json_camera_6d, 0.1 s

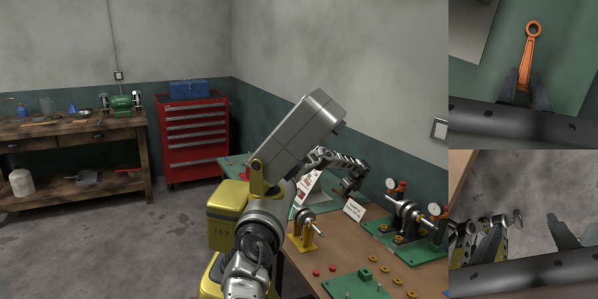R 289 524 596, 2 92 39, -35 37 -86, 70. L 630 237 1566, -15 73 67, 90 -18 40, 18. Base. Camera 850, -2 -92 -39
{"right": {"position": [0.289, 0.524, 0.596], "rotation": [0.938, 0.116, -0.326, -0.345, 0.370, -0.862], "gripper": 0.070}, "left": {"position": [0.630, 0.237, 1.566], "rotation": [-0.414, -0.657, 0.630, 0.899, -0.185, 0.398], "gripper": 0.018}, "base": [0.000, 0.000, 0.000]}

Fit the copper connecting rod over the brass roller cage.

{"right": {"position": [0.289, 0.524, 0.596], "rotation": [0.938, 0.116, -0.326, -0.345, 0.371, -0.862], "gripper": 0.070}, "left": {"position": [0.629, 0.227, 1.562], "rotation": [-0.415, -0.657, 0.629, 0.898, -0.185, 0.399], "gripper": 0.010}, "base": [0.000, 0.000, 0.000]}
